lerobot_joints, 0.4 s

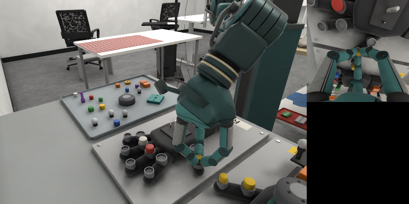R joints -87 40 56 -35 -76 -117, 167 543 57, 1 0 -100, -89 -46 -1, 7, tips 0 -11 152, 11 6 152, -10 6 152. Torso joints 717. Base. Camera 211 845 332, 12 -88 -47, -99 -12 -3
{"j1.pos": -87.4, "j2.pos": 40.2, "j3.pos": 56.0, "j4.pos": -35.3, "j5.pos": -76.3, "j6.pos": -117.3, "grip.pos": 5, "thumb_x.pos": 0.0, "thumb_y.pos": -10.9, "thumb_z.pos": 151.7, "index_x.pos": 11.2, "index_y.pos": 6.5, "index_z.pos": 151.9, "middle_x.pos": -10.2, "middle_y.pos": 5.9, "middle_z.pos": 151.6, "t1.pos": 717.1, "forward.pos": 0.0, "left.pos": 0.0, "turn_left.pos": 0.0}

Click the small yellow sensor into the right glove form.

{"j1.pos": -87.2, "j2.pos": 40.8, "j3.pos": 51.2, "j4.pos": -35.4, "j5.pos": -73.3, "j6.pos": -115.3, "grip.pos": 29, "thumb_x.pos": 0.0, "thumb_y.pos": 24.7, "thumb_z.pos": 123.1, "index_x.pos": -30.9, "index_y.pos": -18.1, "index_z.pos": 104.3, "middle_x.pos": 31.4, "middle_y.pos": -17.7, "middle_z.pos": 106.0, "t1.pos": 716.7, "forward.pos": 0.3, "left.pos": 0.0, "turn_left.pos": 0.0}
